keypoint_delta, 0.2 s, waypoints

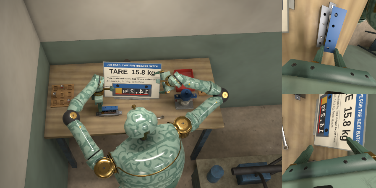R 147 1647 1021, -45 80 39, -28 -54 79, 110. L -218 1763 904, 3 94 -34, 7 -34 -94, 32. Base. Camera 1841, 2 87 50, 100 -2 0

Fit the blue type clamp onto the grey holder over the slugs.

R500500500 L499501504499511529504489469 B500500500
